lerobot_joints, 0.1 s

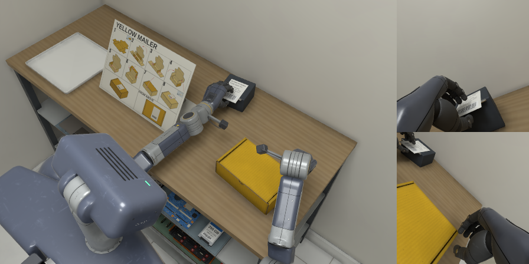R joints 12 51 -29 86 19 -94 14, 601 -127 1013, 0 1 -100, 99 15 0, 23, tips 15 28 125, 21 66 125, 4 66 125, -13 67 122, -27 68 109. L joints 18 43 -30 52 -42 -14 71, 791 257 956, 74 1 -67, -65 -20 -73, 31, tips 15 -24 124, 21 -69 126, 4 -69 125, -13 -70 122, -28 -72 109. Torso joints 596. Base. Camera -76 -316 2011, 48 40 -78, 64 -77 0
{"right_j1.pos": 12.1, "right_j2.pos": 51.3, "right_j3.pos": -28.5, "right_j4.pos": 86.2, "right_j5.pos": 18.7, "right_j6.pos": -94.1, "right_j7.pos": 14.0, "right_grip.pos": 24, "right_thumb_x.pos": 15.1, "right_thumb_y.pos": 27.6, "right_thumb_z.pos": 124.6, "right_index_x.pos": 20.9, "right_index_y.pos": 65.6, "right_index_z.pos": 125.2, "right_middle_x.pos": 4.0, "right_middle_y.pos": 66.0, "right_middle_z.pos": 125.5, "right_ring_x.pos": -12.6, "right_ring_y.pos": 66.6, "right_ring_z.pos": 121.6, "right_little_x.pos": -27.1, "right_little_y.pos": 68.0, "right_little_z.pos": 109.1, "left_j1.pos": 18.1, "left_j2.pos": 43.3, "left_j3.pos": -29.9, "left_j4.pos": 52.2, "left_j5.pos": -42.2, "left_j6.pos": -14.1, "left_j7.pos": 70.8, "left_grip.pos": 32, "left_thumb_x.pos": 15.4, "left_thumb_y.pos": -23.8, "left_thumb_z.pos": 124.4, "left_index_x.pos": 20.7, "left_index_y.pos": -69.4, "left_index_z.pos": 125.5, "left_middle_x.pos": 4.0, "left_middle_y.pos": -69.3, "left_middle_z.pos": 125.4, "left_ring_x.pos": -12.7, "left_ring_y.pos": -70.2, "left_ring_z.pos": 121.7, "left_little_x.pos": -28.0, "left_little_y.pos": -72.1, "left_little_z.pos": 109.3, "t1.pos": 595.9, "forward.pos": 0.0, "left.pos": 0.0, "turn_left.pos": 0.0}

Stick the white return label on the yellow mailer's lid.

{"right_j1.pos": 12.1, "right_j2.pos": 51.3, "right_j3.pos": -28.5, "right_j4.pos": 86.2, "right_j5.pos": 18.7, "right_j6.pos": -94.1, "right_j7.pos": 14.0, "right_grip.pos": 24, "right_thumb_x.pos": 15.1, "right_thumb_y.pos": 27.5, "right_thumb_z.pos": 124.6, "right_index_x.pos": 20.9, "right_index_y.pos": 65.6, "right_index_z.pos": 125.2, "right_middle_x.pos": 4.0, "right_middle_y.pos": 66.1, "right_middle_z.pos": 125.5, "right_ring_x.pos": -12.6, "right_ring_y.pos": 66.6, "right_ring_z.pos": 121.6, "right_little_x.pos": -27.1, "right_little_y.pos": 67.6, "right_little_z.pos": 109.1, "left_j1.pos": 18.1, "left_j2.pos": 43.3, "left_j3.pos": -29.9, "left_j4.pos": 52.2, "left_j5.pos": -42.2, "left_j6.pos": -14.1, "left_j7.pos": 70.8, "left_grip.pos": 23, "left_thumb_x.pos": 15.4, "left_thumb_y.pos": -28.1, "left_thumb_z.pos": 124.4, "left_index_x.pos": 20.7, "left_index_y.pos": -63.6, "left_index_z.pos": 125.5, "left_middle_x.pos": 4.0, "left_middle_y.pos": -64.5, "left_middle_z.pos": 125.3, "left_ring_x.pos": -12.7, "left_ring_y.pos": -65.4, "left_ring_z.pos": 121.6, "left_little_x.pos": -27.9, "left_little_y.pos": -67.4, "left_little_z.pos": 109.3, "t1.pos": 595.9, "forward.pos": 0.0, "left.pos": 0.1, "turn_left.pos": 0.0}
